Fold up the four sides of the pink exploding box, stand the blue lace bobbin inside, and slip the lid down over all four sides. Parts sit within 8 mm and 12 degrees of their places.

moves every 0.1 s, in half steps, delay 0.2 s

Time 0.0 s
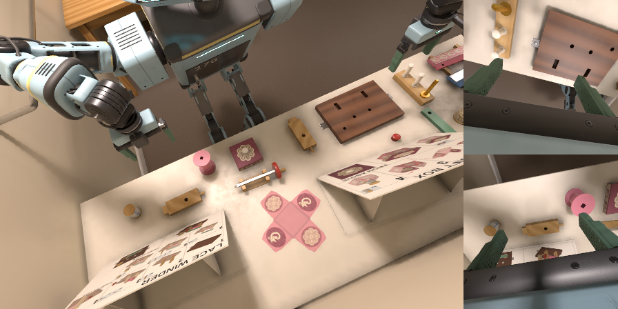C563 R418646329501600500590499544110e349584364 L608651391500600499410499456110e588597466

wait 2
L500500504
L502498508500498500500
L503498512500496500500
L503496517500494500500
L505496520500492500500e498498520
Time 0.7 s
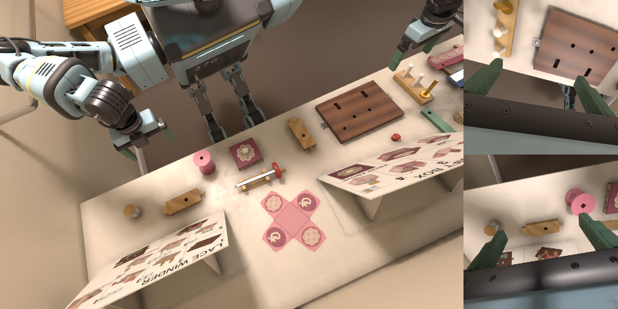C563 R418646329501600500590499544110e349584364 L608651392500600499411499455110e589597467

L505496525500490500500e497498523
L504496530499490503500e498502529
L503498533499490503500e499504531
L502498536499488503500e499506533
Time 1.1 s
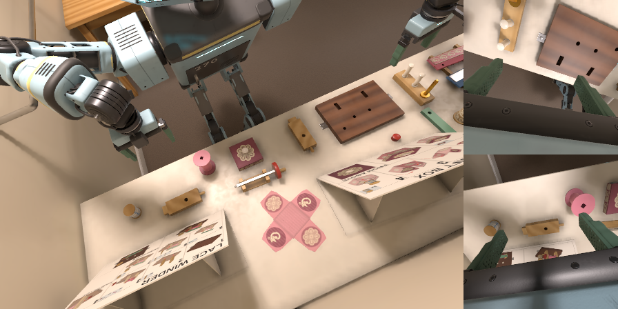C563 R418646329501600500590499544110e349584364 L609650397500600499414499450110e588597471

L499500538499488503500e499510538
L497502539500486504500e499512538
L495504540499486505500e499516538
L493508539500486507500e500522539
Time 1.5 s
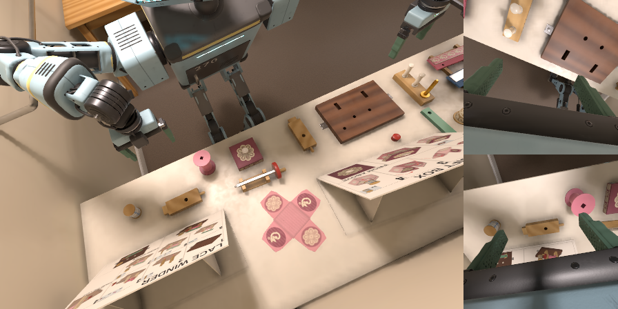C563 R418646329501600500590499544110e349584364 L609650405497600498419497442110e588599479

L487512538500486507500e501526537
L484514532500488507500e500526535
L479516528499490510500e500530532
L474518527499490510500e501534530
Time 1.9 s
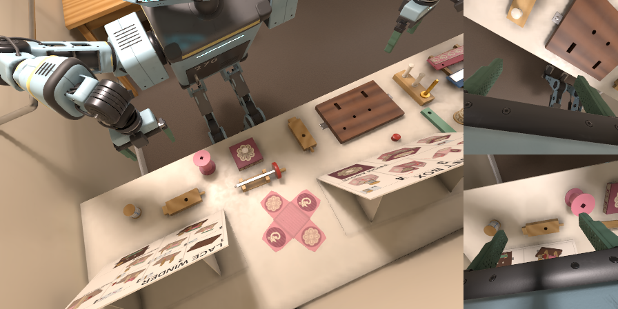C563 R418646329501600500590499544110e349584364 L607652414492600497426492434110e588603488

L469520523499490510500e501540530
L465520516498492513500e503544521
L461522509498496513500
L457522502499498510500e505544509
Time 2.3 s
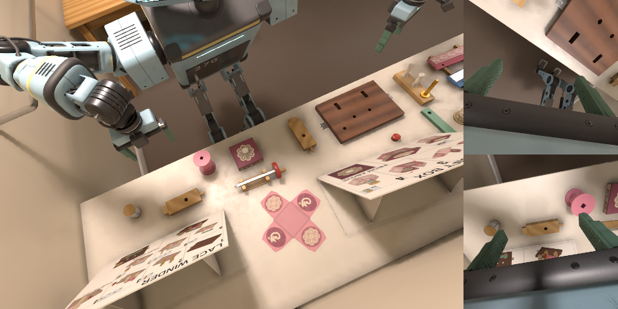C563 R418646329501600500590499544110e349584364 L601656419485599494432486429110e588611495

L454518497499498510500e506546503
L452516493499500510500e508548498
L450516490501504509500e508544490
L445514486500506507500e510540482
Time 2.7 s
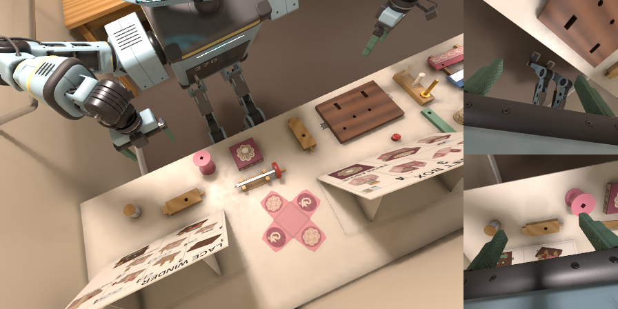C563 R418646329501600500590499544110e349584364 L591661419477597493434479427110e589622497

L444510484499506505500e508542479
Re498500501 L445504481499508503500e510538473
L445502481501510502500e512532465
L441498479500512500500e512528461
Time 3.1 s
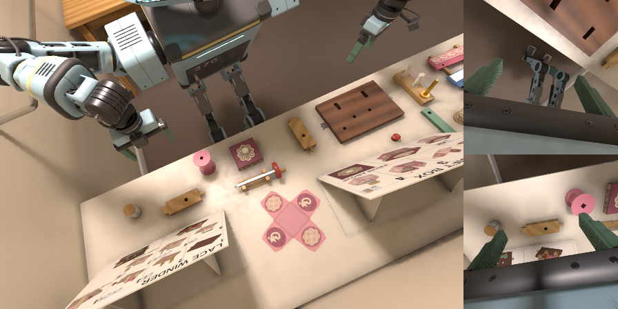C563 R418646329501600500590499544110e349584364 L580663416472596493432476430110e591631494

L444496480500512500500e511520459
L449494484501512497500e510516462
L451492484499512494500e508508458
L455492487500512493500e508504458
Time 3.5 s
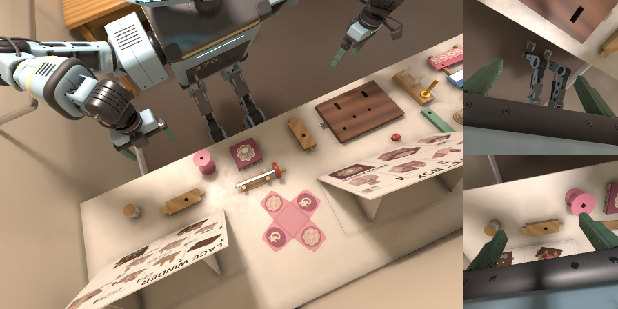C563 R418646329501600500590499544110e349584364 L567663412472596496427477436110e593637486

L457490490500512493500e506500455
L460490491499512491500e505496458
L465490492500512488500e506490462
L469492495500510488500e504490463
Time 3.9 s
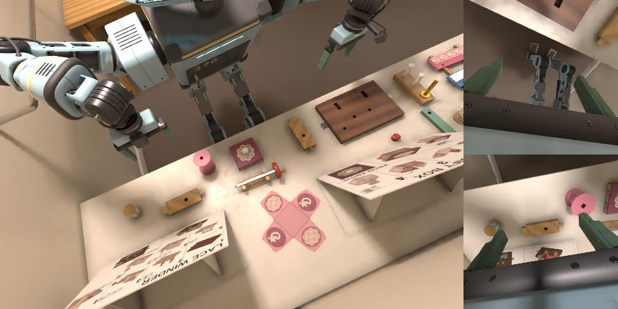C563 R418646329501600500590499544110e349584364 L558661409478598499420481444110e595638477

L473492497500510488500e502488464
L477492497500508488500e502486468
L480492498498506489500e501486474
L484492500498506489500e500488477
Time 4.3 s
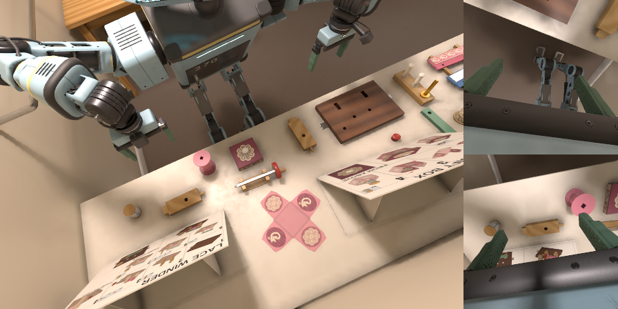C563 R418646329501600500590499544110e349584364 L551659408488599500414490450110e596636468

L485494502499506491500e499486478
L488494500500506493500e500484484
L491496501500504493500
L494496501499502494500
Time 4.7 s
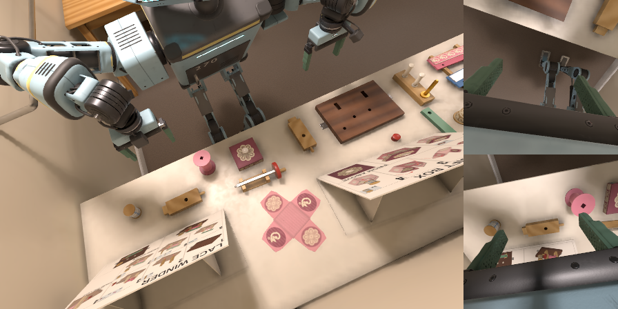C563 R418646329501600500590499544110e349584364 L547658408495600500411496454110e596633463

L496498500500502496500
L497498499
hold
hold
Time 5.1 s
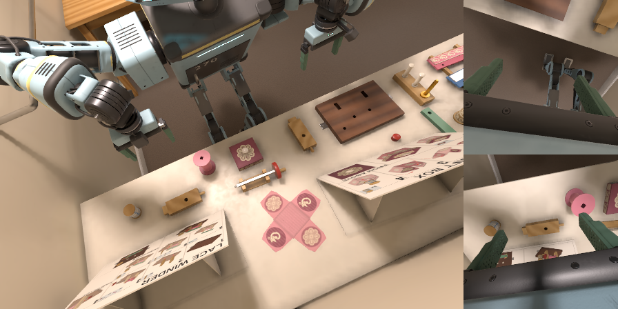C563 R418646329501600500590499544110e349584364 L546657408500600500410500456110e596631460

hold
B502503498
B505509494
B508514490
B511519486
B513524483
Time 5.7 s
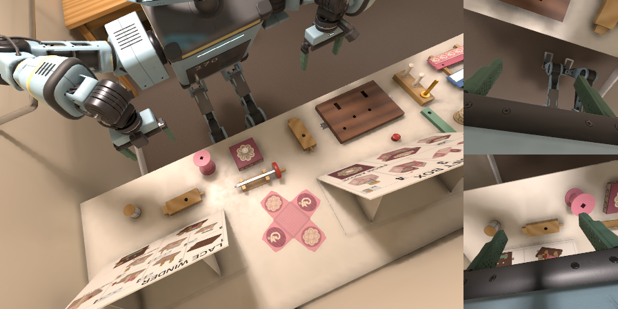C563 R418646329501600500590499543110e350584364 L547657407500600500410500457110e598631458

B516528480
B518531478
B519533476
B520535475
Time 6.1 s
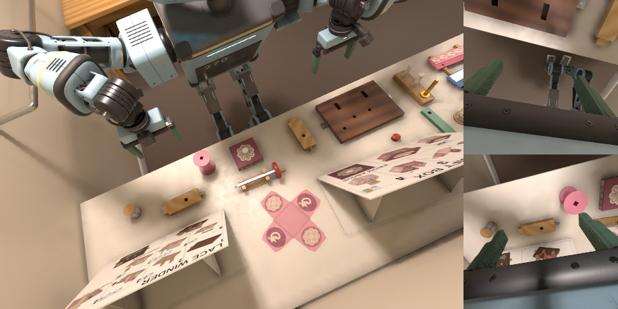C563 R424646330501600500592499538110e357584369 L556657401500600500408500461110e609631450

B520535475
B520534475
B519533476
B518531478
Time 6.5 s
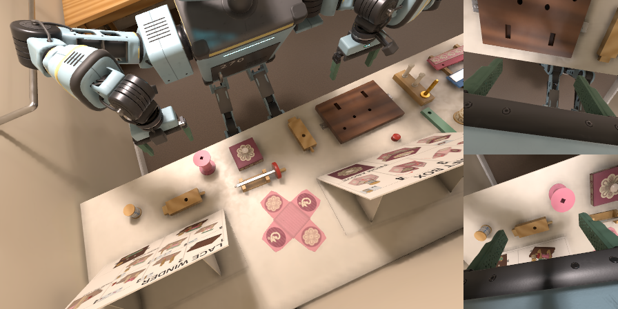C563 R432646331501600500595499531110e368584374 L570657392500600500405500468110e626631436

L498500501 B516529480
B514525482
B512521485
B509516489
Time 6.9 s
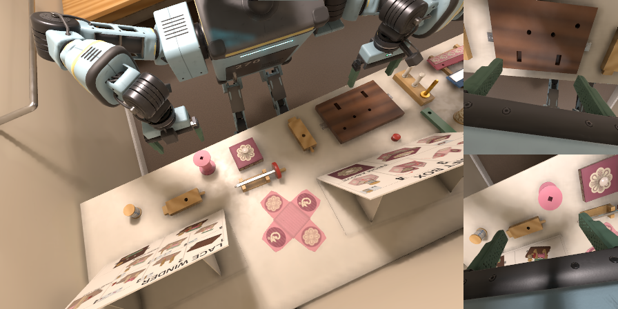C563 R440646331501600500597499524110e379584379 L581657382500600500403500475110e640631422

B506510493
B503505496
hold
hold
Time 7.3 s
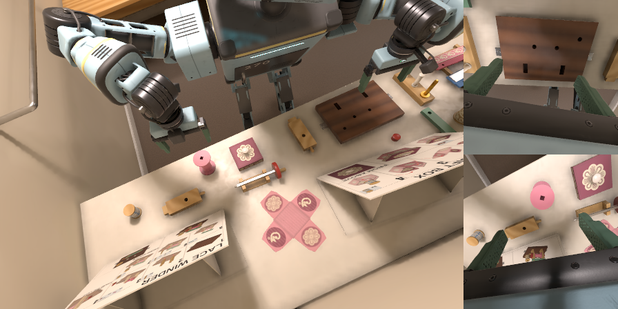C563 R444646330501600500598499521110e384584380 L587657376500600500402500479110e647631414

hold
hold
hold
hold
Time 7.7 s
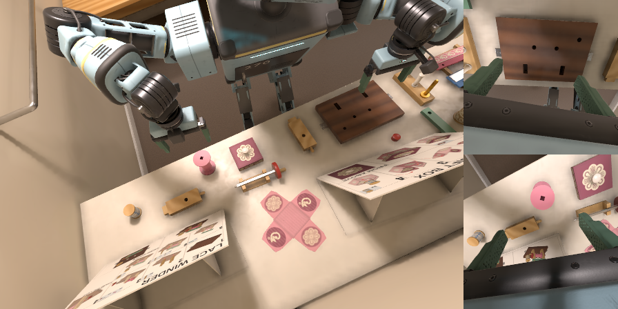C563 R443646330501600500598499521110e384584381 L587657376500600500402500479110e647631414

R495498499
R487498498497502499500
R482496497497504499500
R476496495496504498500e485508518
R468494493495504499500e481512523
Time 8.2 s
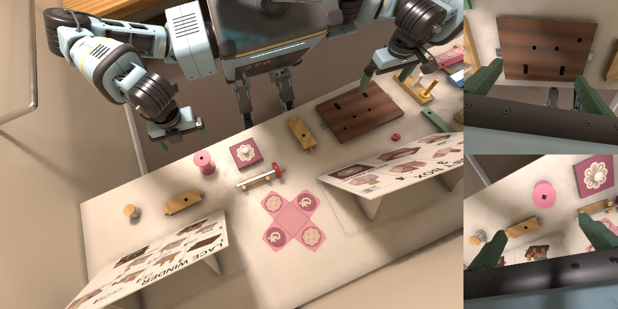C563 R442646330501600499598499520110e383585381 L587657376500600500402500479110e647631414

R462494494495504499500e476520523
R458496492494506497500e473524525
R457498493494506497500e472528528
R453502495494506497500e472534528
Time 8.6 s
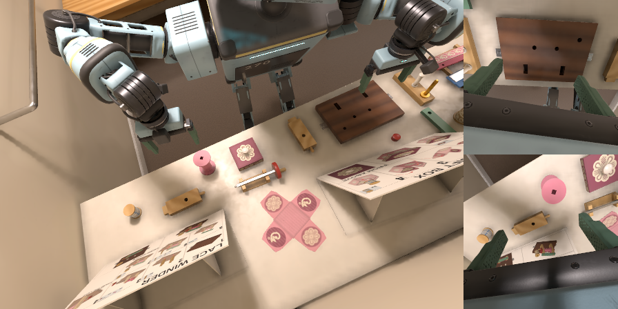C563 R434645329503600495599498516110e379588386 L587657376500600500402500479110e648631414

R453504495493506495500e470540527
R455506494493504495500e470544524
R457512493494504494500e473550521
R461516493494502494500e476556514
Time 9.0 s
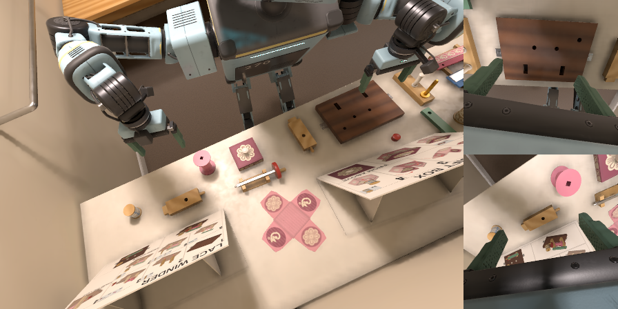C563 R424645327506599490599495512110e372596392 L587657376500600500402500479110e648631414

R467518491494500494500e477560511
R474522492494498494500e481562504
R484526489495496496500e485564495
R493528483495492496500e490564487
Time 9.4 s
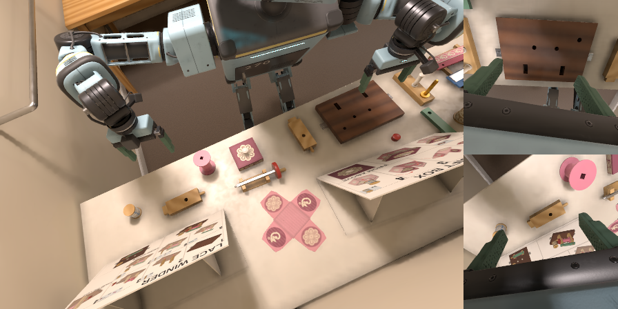C563 R416649326511598485599491511110e367608395 L587657376500600500402500479110e648631414

R501528481495490496500e495564480
R509524481495488496500e497562472
R519522477495486499500e506558466
R528520472493484500500e510554457
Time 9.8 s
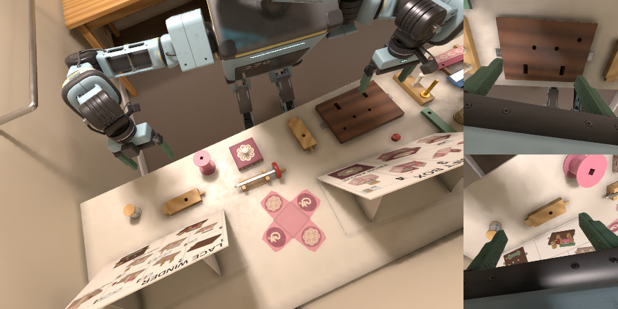C563 R415655322516597483598488518110e364623393 L587657376500600500402500479110e648631414

R534516471494484501500e513546455
R538510471493482504500e521536448
R543504470493480504500e524528446
R547500470491480505500e525520448
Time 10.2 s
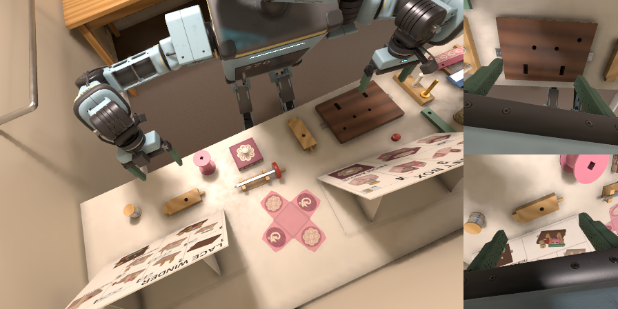C563 R422659316518596480595489531110e367634384 L587657376500600500402500479110e648631414

R547496473491480508500e526512450
R546492475492482510500e530506448
R546488475490482511500e531504450
R542484477490484511500e529496455
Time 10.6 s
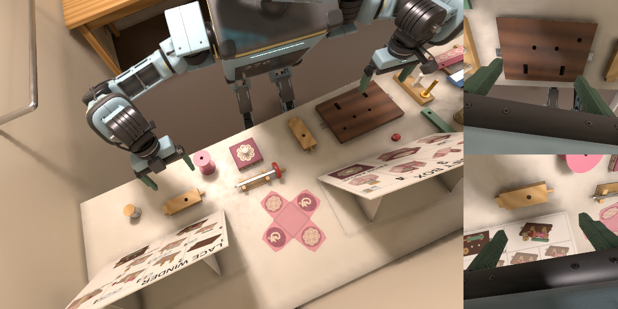C563 R432659310516596477589496545110e372639373 L587657376500600500402500479110e647631414

R540484481492486510500e528490461
R535484484492486510500e525490467
R531484486492488510500e522488471
R528486488493490509500e520488474
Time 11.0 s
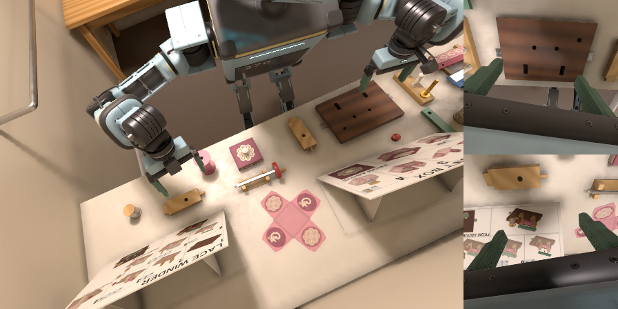C563 R441655305512595472583506556110e379638363 L587657376500600500402500479110e647631414

R522488490492492507500e515488482
R517490493494494506500
R511492496496496505500
R508496498
